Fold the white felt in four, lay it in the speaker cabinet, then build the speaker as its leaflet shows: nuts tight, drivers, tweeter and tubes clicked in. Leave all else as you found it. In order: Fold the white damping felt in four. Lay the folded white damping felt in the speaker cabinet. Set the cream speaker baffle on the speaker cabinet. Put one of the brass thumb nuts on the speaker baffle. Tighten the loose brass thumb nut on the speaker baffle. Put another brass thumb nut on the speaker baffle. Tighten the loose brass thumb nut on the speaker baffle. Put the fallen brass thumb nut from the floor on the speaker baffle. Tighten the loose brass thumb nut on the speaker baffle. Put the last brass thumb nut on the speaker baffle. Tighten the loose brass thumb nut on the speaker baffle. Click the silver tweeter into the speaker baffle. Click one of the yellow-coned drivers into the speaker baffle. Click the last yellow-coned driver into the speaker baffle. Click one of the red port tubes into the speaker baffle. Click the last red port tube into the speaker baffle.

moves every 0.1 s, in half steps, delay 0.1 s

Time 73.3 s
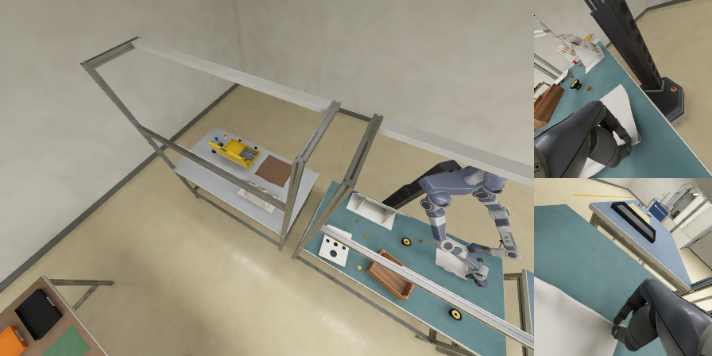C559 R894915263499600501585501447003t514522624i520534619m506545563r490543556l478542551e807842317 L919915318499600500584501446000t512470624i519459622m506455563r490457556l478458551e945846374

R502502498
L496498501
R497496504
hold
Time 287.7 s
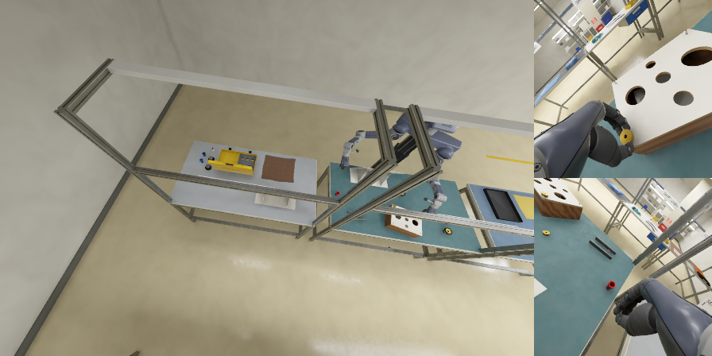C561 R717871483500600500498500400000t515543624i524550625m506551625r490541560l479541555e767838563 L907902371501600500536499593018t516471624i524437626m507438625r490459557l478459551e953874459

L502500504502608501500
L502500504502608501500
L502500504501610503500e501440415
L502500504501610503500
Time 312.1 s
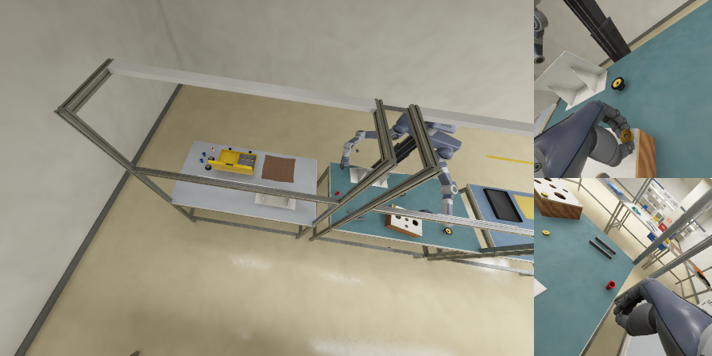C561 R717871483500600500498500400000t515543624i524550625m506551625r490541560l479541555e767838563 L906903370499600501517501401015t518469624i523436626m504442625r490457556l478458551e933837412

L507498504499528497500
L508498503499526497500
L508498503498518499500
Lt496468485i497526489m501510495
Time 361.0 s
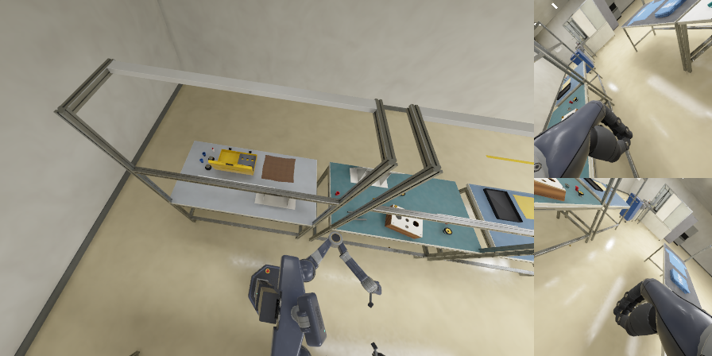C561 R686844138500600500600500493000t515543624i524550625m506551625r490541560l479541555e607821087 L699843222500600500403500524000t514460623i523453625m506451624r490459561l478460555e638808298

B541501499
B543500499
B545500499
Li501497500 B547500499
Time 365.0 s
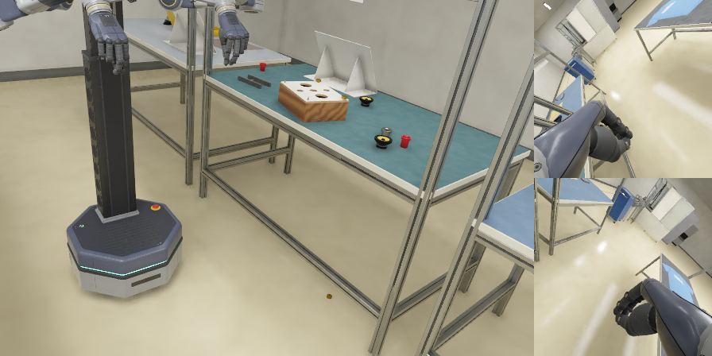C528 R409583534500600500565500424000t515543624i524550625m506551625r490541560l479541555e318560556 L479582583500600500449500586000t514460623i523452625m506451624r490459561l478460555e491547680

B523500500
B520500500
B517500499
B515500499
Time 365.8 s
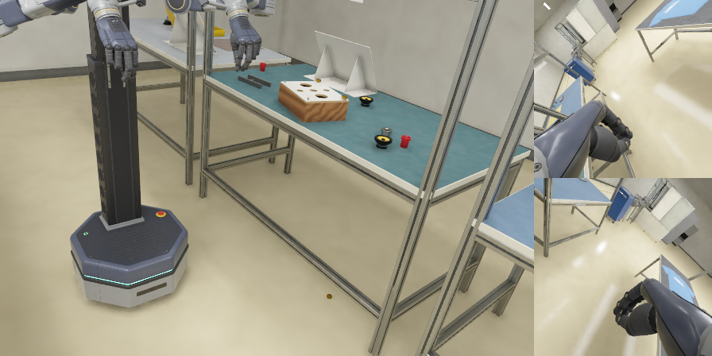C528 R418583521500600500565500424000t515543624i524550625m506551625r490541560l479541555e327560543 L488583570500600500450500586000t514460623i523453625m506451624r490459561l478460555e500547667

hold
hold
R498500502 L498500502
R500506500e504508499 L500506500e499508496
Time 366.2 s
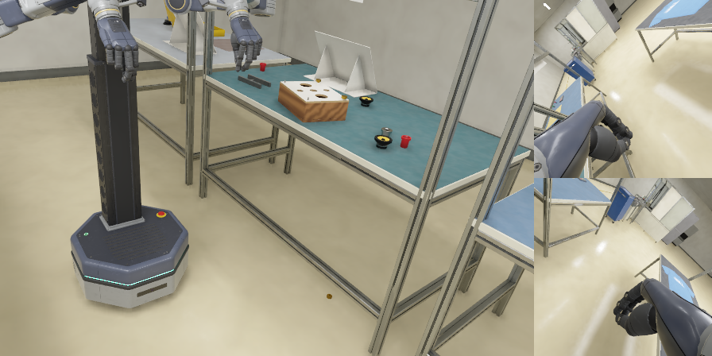C528 R418583521500600500565500424000t515543624i524550625m506551625r490541560l479541555e327560543 L488582570500600500450500586000t514460623i523453625m506451624r490459561l478460555e500547666

R500516500e504516499 L500516500e499516496
R500522502e502524500 L498522500e499524496
R498528502e502530500 L498528502e499530496
R496534503e502538500 L498534502e500538498
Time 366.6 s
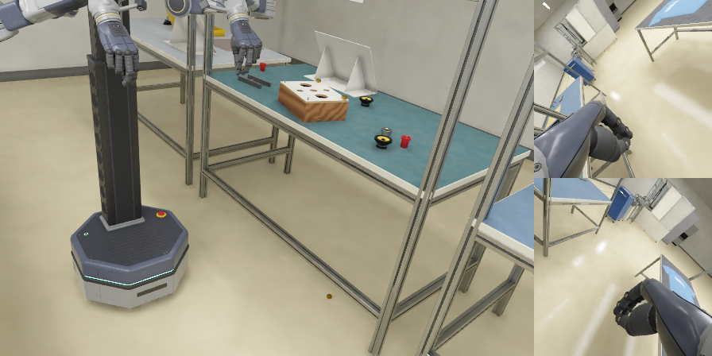C528 R418586521500600500565500424000t515543624i524550625m506551625r490541560l479541555e327564543 L488586569500600500450500586000t514460623i523453625m506451624r490459561l478460555e500550666

R496540503e502544500 L498540502e500546498
R498548502e502548500 L498548502e500550498
R500554502e502552500 L498554502e500552498
R500554500e502552502 L498554502e500552498
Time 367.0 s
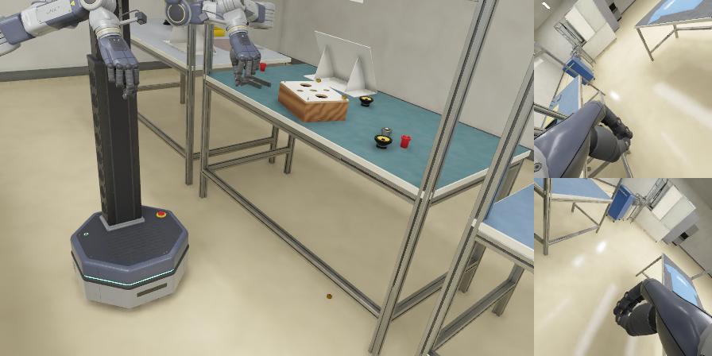C528 R418595521500600500565500424000t515543624i524550625m506551625r490541560l479541555e327573543 L488595570500600500450500586000t514460623i523453625m506451624r490459561l478460555e500559666

R498542502e502542500 L498542502e500544498
R498536502e502538500 L498538502e500540498
R496538503e502540500 L498538502e500540498
R498542502e502544500 L498540502e499542496
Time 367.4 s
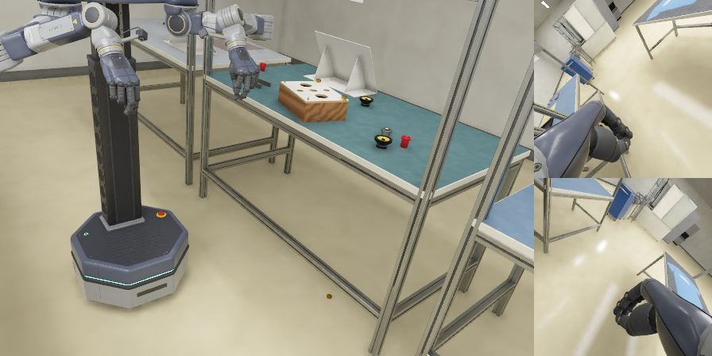C528 R418606521500600500565500424000t515543624i524550625m506551625r490541560l479541555e327583543 L488606570500600500450500586000t514460623i523453625m506451624r490459561l478460555e501569666

R498542502e502544500 L498542502e499546496
R500542502e504544499 L498544500e499546496
R498544502e502546500 L498544500e499546496
R498542500e502544500 L498540502e500544498
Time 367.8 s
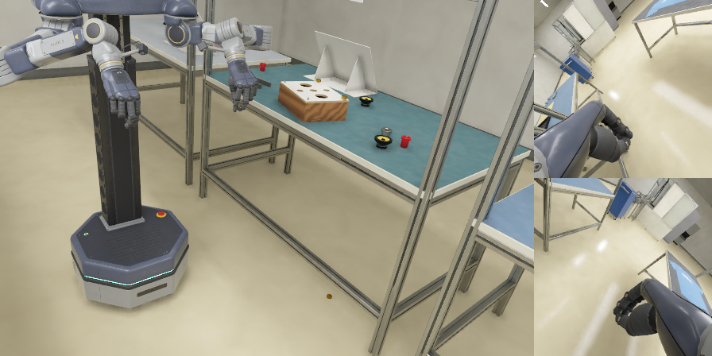C528 R418615521500600500565500424000t515543624i524550625m506551625r490541560l479541555e327592543 L488615570500600500450500586000t514460623i523453625m506451624r490459561l478460555e500579666

R498540500e502544500 L498540502e500544498
R498542502e502544500 L498542502e500544498
R498544502e502546500 L500546502e500546498
R498544502e502546500 L500546502e500546498
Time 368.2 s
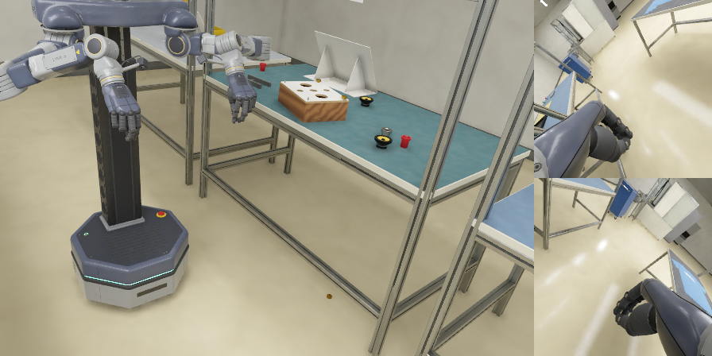C528 R418625521500600500565500424000t515543624i524550625m506551625r490541560l479541555e327602543 L488625570500600500450500586000t514460623i523453625m506451624r490459561l478460555e500588666

R498544502e502546500 L498544502e499546496
R498544502e502546500 L498542502e499546496
R498542500e504544499 L498542500e499546496
R500544500e502546500 L498544500e499548496
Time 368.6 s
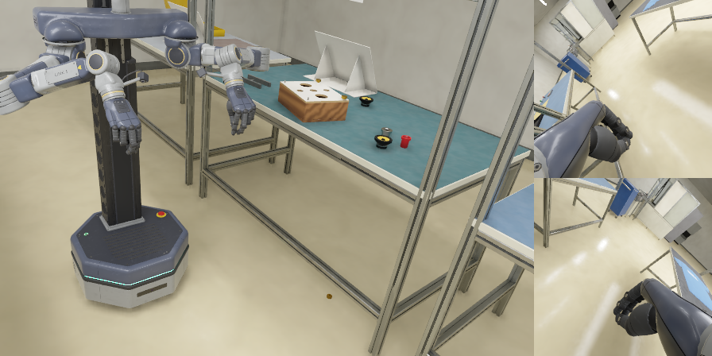C528 R418635521500600500565500424000t515543624i524550625m506551625r490541560l479541555e327612543 L488635570500600500450500586000t514460623i523453625m506451624r490459561l478460555e500598666

R500544502e504546499 L498544502e500546498
R498544502e502546500 L498544502e500546498
R498542502e502544500 L498542502e500546498
R498544502e502546500 L498544502e500546498
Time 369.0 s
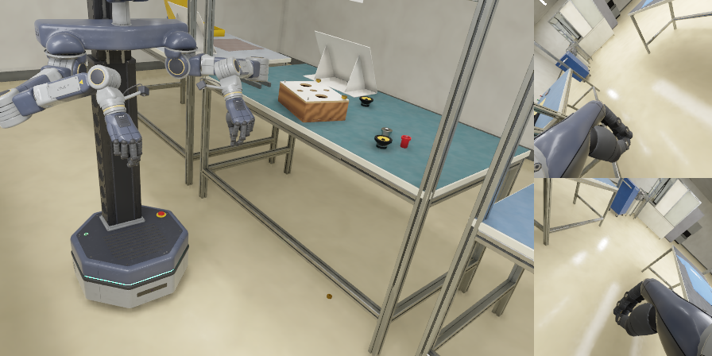C528 R418645521500600500565500424000t515543624i524550625m506551625r490541560l479541555e327622543 L488645570500600500450500586000t514460623i523453625m506451624r490459561l478460555e500608666

R498544502e502546500 L498544502e500546498
R498544502e502546500 L500544500e499546496
R498542500e502544500 L500542500e499546496
R500540500e504542499 L498538502e500544498
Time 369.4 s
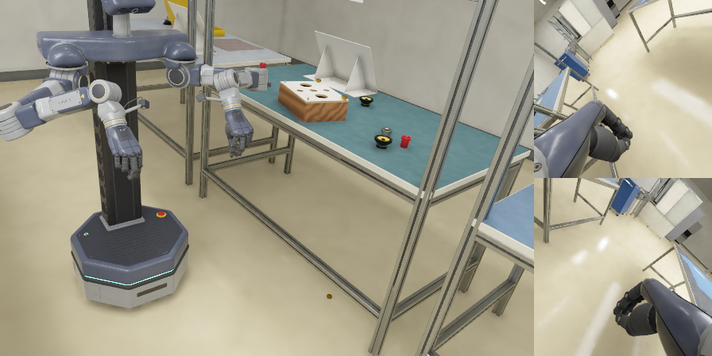C528 R418655521500600500565500424000t515543624i524550625m506551625r490541560l479541555e327632543 L488655570500600500450500586000t514460623i523453625m506451624r490459561l478460555e500618666

R500534500e504538499 L498532502e500540498
R498526502e504532499 L498526502e499532496
R498518502e502522500 L498518502e499522496
R498510502e502512500 L498510502
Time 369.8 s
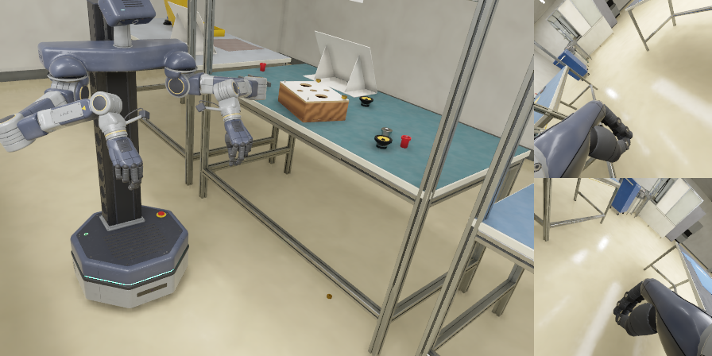C528 R418663521500600500565500424000t515543624i524550625m506551625r490541560l479541555e327640543 L488662570500600500450500586000t514460623i523453625m506451624r490459561l478460555e500627666

hold
hold
hold
hold
L498502500
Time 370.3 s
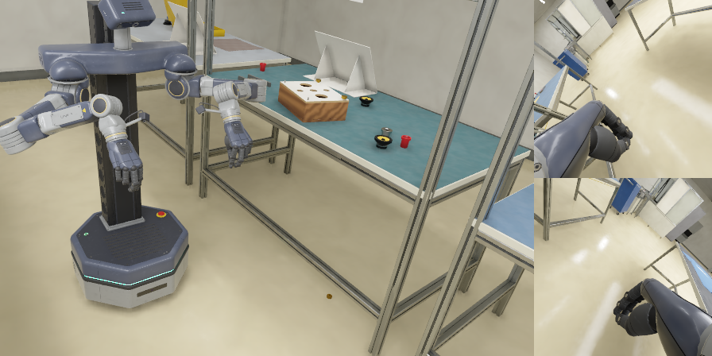C528 R418664521500600500565500424000t515543624i524550625m506551625r490541560l479541555e327642543 L488664570500600500450500586000t514460623i523453625m506451624r490459561l478460555e500628666

R500504502e502506500 L498506500e500504498
R500512502e502514500 L500512500e500512498
R498520500e502522500 L500518502e500522498
R498528500e502530500 L498526502e500530498
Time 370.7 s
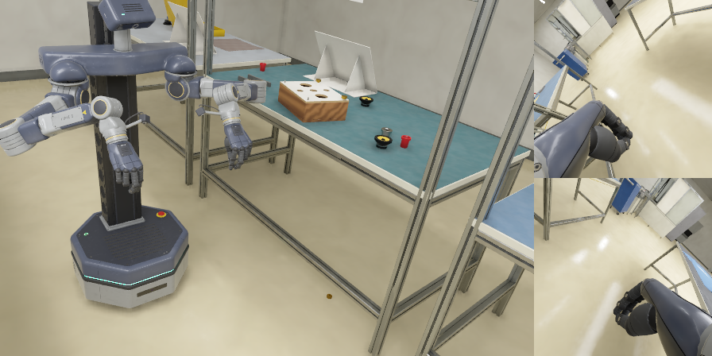C528 R418666521500600500565500424000t515543624i524550625m506551625r490541560l479541555e327643543 L488666570500600500450500586000t514460623i523452625m506451624r490459561l478460555e500629666

R498534502e502536500 L498534502e500536498
R498540502e502542500 L498540502e500542498
R498546502e502548500 L500548500e500548498
R500554500e500552500 L500554500e500552498
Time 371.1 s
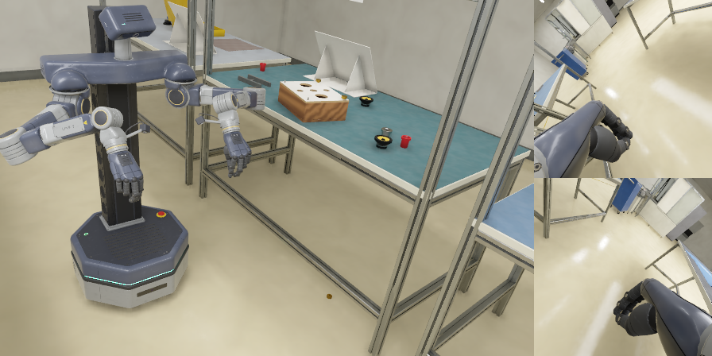C528 R418674521500600500565500424000t515543624i524550625m506551625r490541560l479541555e327651543 L488674570500600500450500586000t514460623i523452625m506451624r490459561l478460555e500637666

R500554500e500550500 L498552500e500552498
R498548500e500548500 L498548502e500550498
R498542502e502546500 L498544502e500546498
R498544502e502548500 L498544502e500546498
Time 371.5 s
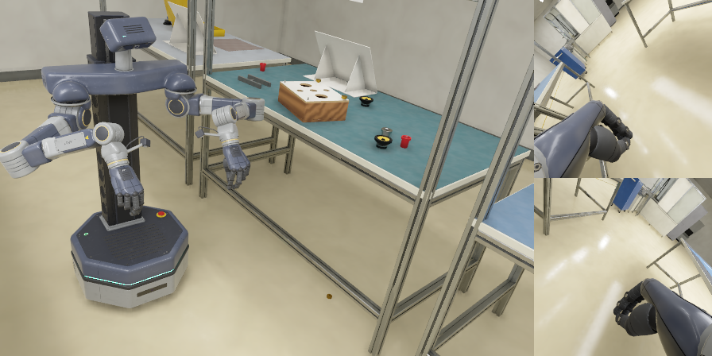C528 R418686521500600500565500424000t515543624i524550625m506551625r490541560l479541555e327661543 L488685570500600500450500586000t514460623i523452625m506451624r490459561l478460555e500648666

R500544502e502546500 L498544502e500546498
R500544502e502546500 L500544500e500546498
R498542502e502546500 L500542500e500546498
R498544500e502546500 L498544502e500546498
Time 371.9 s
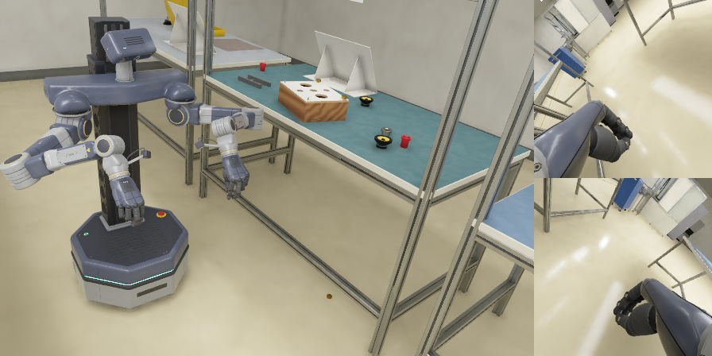C528 R418696521500600500565500424000t515543624i524550625m506551625r490541560l479541555e327671543 L488695570500600500450500586000t514460623i523452625m506451624r490459561l478460555e500658666

R498544500e502546500 L498544502e500546498
R498544500e502546500 L500544500e500546498
R500544502e502546500 L500544500e500546498
R500544502e502546500 L498544502e500548498
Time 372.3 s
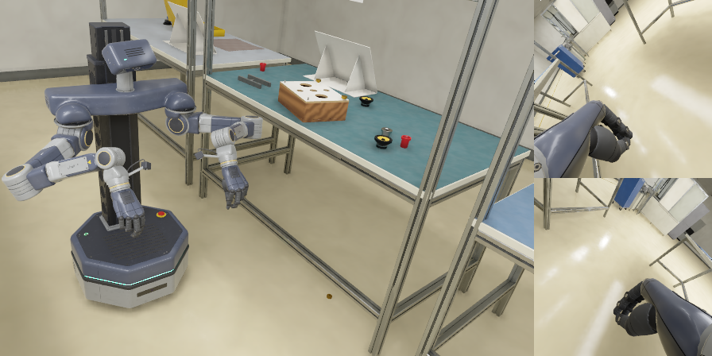C528 R418706521500600500565500424000t515543624i524550625m506551625r490541560l479541555e327682543 L488705570500600500450500586000t514460623i523452625m506451624r490459561l478460555e500668666

R498544502e502546500 L498544502e500548498
R498544500e500546500 L498544500e500546498
R500544500e502544500 L500544500t500497500e500544498
R500542500e502544500 L500542502e500544498
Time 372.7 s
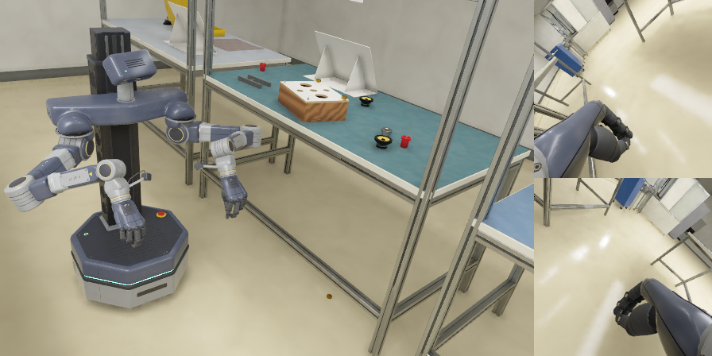C528 R418716521500600500565500424000t515543624i524550625m506551625r490541560l479541555e327692543 L488715570500600500450500586000t514460623i523452625m506451624r490459561l478460555e500678666

R498540502e502544500 L498540502e500544498
R498542502e502546500 L498542500e500546498
R498544502e502546500 L498544500e500546498
R500546500e502546500 L500546502e500548498
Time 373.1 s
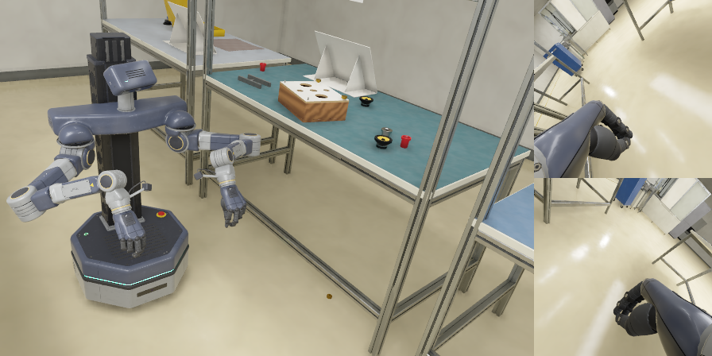C528 R418725521500600500565500424000t515543624i524550625m506551625r490541560l479541555e327701543 L488725570500600500450500586000t514460624i524452625m506451624r490459561l478460555e500687666

R500544500e502546500 L500544502e500546498
R500544500e502546500 L500544500e500546498
R498544502e500546500 L498544500e500546498
R498542502e500544500 L498542500e500544498
